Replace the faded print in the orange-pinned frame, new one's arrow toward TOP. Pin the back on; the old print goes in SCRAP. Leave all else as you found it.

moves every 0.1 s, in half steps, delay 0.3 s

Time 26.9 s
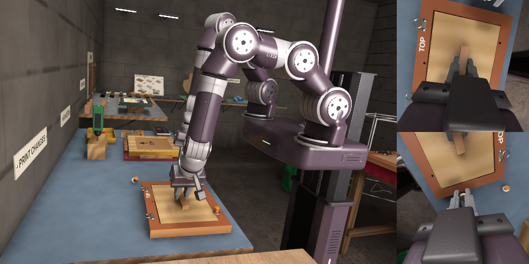C513 R493589485487598489403485484013e517465502 L497599454486585551597500526019e523484428

R449538534530512491500
R462544528523512488500
R476544517514510490500
R489540509506506494500
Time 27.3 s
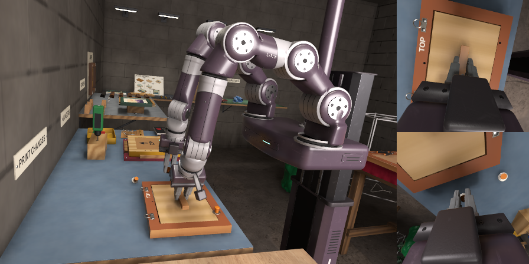C513 R481595492490598516401493487013e510474498 L497599454486585551597500526019e523484428

R499528504
hold
R502504501
hold
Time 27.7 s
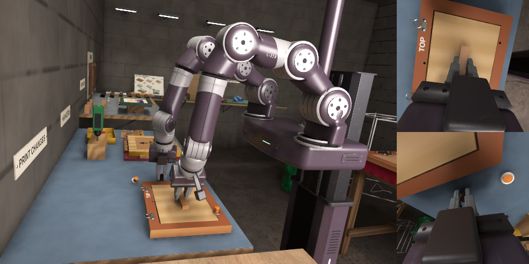C513 R476604496498597525400500493013e504485497 L497599454486585551597500526019e523484428

hold
R502504501500500500515
hold
hold
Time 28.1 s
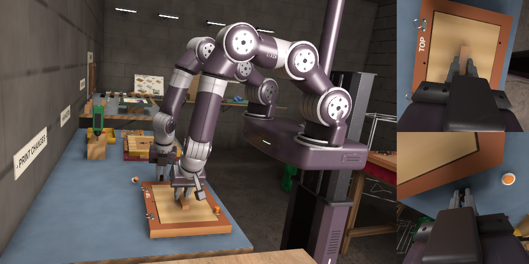C513 R476604496498597525400500493013e503486497 L497599454486585551597501526019e523484428

hold
R502486501
R503464499498500499500
R521452492494506498500
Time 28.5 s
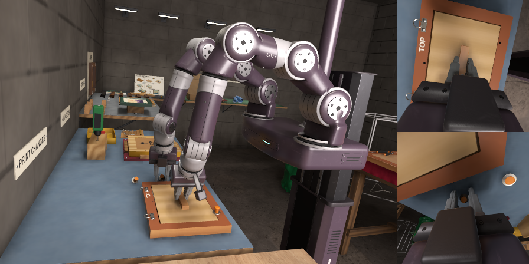C513 R476605496498597525400500493028e503487497 L497599454486585551597501526019e523484428

R553454486486516498500
R574464478480524496500
R580474473478530495500
R578484466480532496500
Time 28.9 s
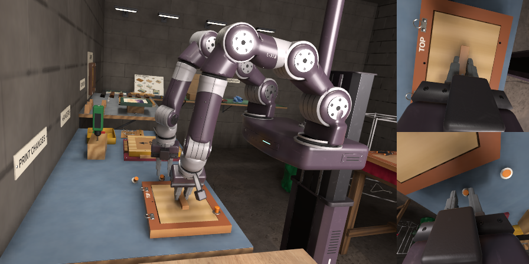C513 R479597494499598522400500496028e505481498 L497599454486585551597501526019e523484428

R574490461481532500500
R568492453483532507503
R565492448484534512500
R558494445486530512500
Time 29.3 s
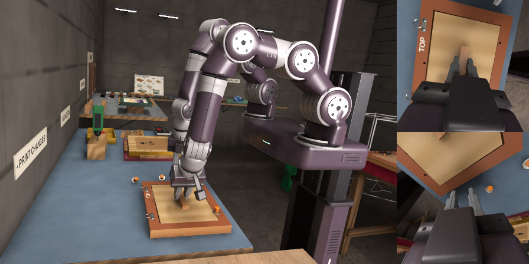C513 R496592488504600507401503517028e512471498 L497599454486585551597501526019e523484428

R549496446486526512500
R539496445484524512500
R535496436481524513500
R537496426477524512503
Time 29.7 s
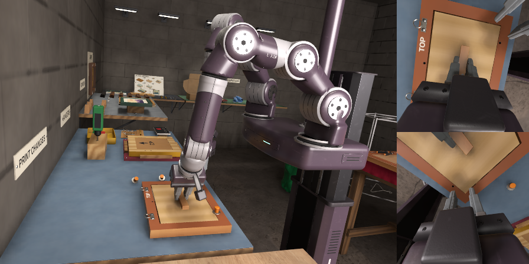C513 R509591477495600495408498538031e522467492 L497599454486585551597501526019e523484428

R534496421473524512500
R530496415472524514500
R523498409472520516500
R521498404470518520500
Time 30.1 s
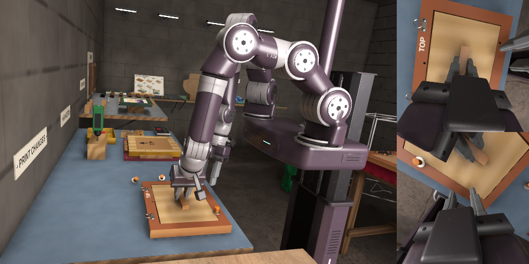C513 R518591461483596480418497557034e535467484 L497599454486585551597501526019e523484428

R518498411473516519500
R515498427478514516500
R508498456484510512500
R503500484
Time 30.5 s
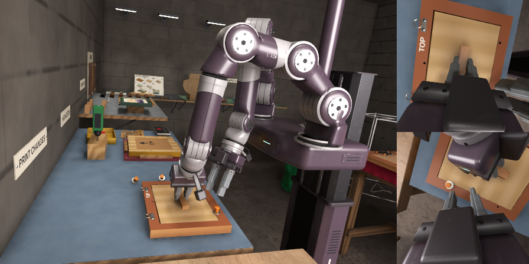C513 R522590444468589467426498567034e543471477 L497599454486585551597501526019e523484428

hold
hold
R494514487500500500496
R490528478
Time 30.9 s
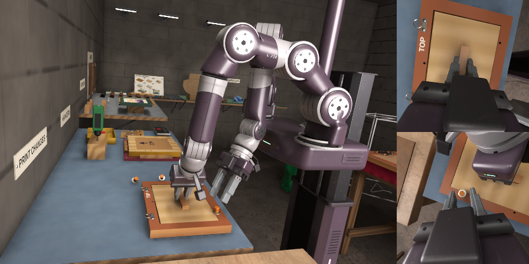C513 R524590436461584462430500572034e550474472 L497599454486585551597501526019e523484428

R493532483
R498528493
R500518500
R499506502
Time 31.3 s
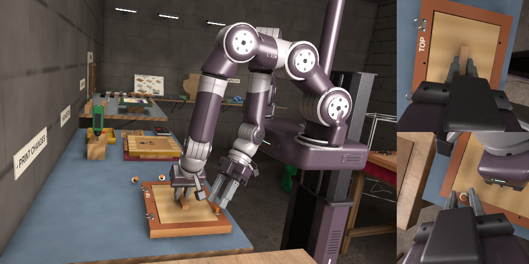C513 R522594433461584462430500572030e549478470 L497599454486585551597501526019e523484428

hold
hold
R500498500500500500470
hold
hold
